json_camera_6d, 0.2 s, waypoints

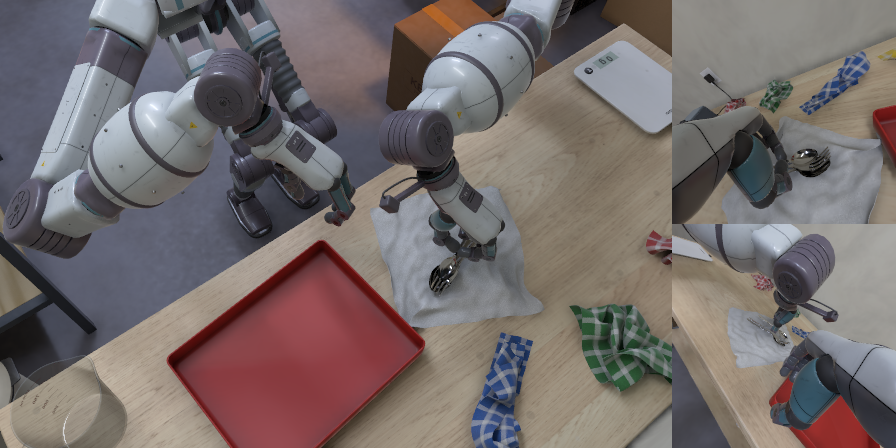R -32 -41 959, 0 50 86, 87 42 -25, 49, tips 21 23 153, 30 93 155, 6 93 154. L 212 46 1002, 0 50 86, -91 -36 21, 0, tips 24 -48 133, 28 -65 135, 9 -55 82. Base. Camera 1790, 0 -50 -87
{"right": {"position": [-0.032, -0.041, 0.959], "rotation": [0.487, -0.755, 0.439, 0.873, 0.420, -0.248], "gripper": 0.049, "thumb": [0.021, 0.023, 0.153], "index": [0.030, 0.093, 0.155], "middle": [0.006, 0.093, 0.154]}, "left": {"position": [0.212, 0.046, 1.002], "rotation": [-0.416, 0.785, -0.459, -0.910, -0.359, 0.209], "gripper": 0.000, "thumb": [0.024, -0.048, 0.133], "index": [0.028, -0.065, 0.135], "middle": [0.009, -0.055, 0.082]}, "base": [0.000, 0.000, 0.000]}

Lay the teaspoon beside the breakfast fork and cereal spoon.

{"right": {"position": [-0.032, -0.041, 0.959], "rotation": [0.498, -0.750, 0.435, 0.867, 0.429, -0.252], "gripper": 0.050, "thumb": [0.021, 0.023, 0.153], "index": [0.030, 0.093, 0.155], "middle": [0.006, 0.093, 0.154]}, "left": {"position": [0.213, 0.050, 1.009], "rotation": [-0.424, 0.782, -0.456, -0.906, -0.364, 0.217], "gripper": 0.000, "thumb": [0.025, -0.050, 0.131], "index": [0.028, -0.063, 0.134], "middle": [0.009, -0.055, 0.081]}, "base": [0.000, 0.000, 0.000]}
